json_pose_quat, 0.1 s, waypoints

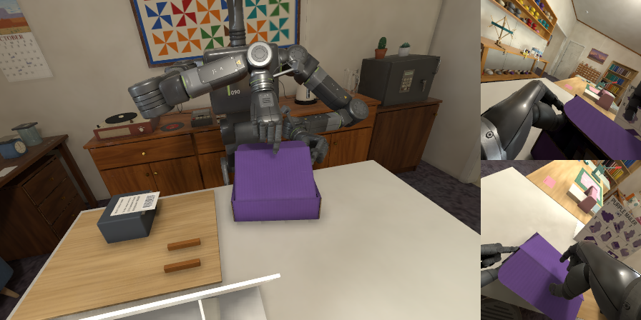R 436 4 188, -13 1 -99, 99 -9 -13, 32, tips 15 14 125, 15 80 125, 6 43 74, -10 40 66, -22 39 60. L 449 112 114, 80 -51 -31, -59 -76 -27, 0, tips 15 -36 125, 17 -51 126, 6 -45 63, -10 -43 56, -22 -42 51. Base. Camera 976 -146 458, -87 9 -49, 16 98 -10
{"right": {"position": [0.436, 0.004, 0.188], "rotation": [0.046, -0.736, -0.674, 0.043], "gripper": 0.032, "thumb": [0.015, 0.014, 0.125], "index": [0.015, 0.080, 0.125], "middle": [0.006, 0.043, 0.074], "ring": [-0.010, 0.040, 0.066], "little": [-0.022, 0.039, 0.060]}, "left": {"position": [0.449, 0.112, 0.114], "rotation": [0.083, 0.737, -0.336, 0.581], "gripper": 0.000, "thumb": [0.015, -0.036, 0.125], "index": [0.017, -0.051, 0.126], "middle": [0.006, -0.045, 0.063], "ring": [-0.010, -0.043, 0.056], "little": [-0.022, -0.042, 0.051]}, "base": [0.000, 0.000, 0.000]}

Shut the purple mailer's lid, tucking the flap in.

{"right": {"position": [0.429, 0.005, 0.182], "rotation": [0.043, -0.757, -0.651, 0.038], "gripper": 0.033, "ring": [-0.010, 0.041, 0.066], "little": [-0.021, 0.039, 0.059]}, "left": {"position": [0.449, 0.112, 0.113], "rotation": [0.082, 0.737, -0.338, 0.579], "thumb": [0.013, -0.048, 0.121], "index": [0.019, -0.042, 0.122], "middle": [0.006, -0.044, 0.063], "ring": [-0.010, -0.044, 0.056], "little": [-0.021, -0.042, 0.051]}}
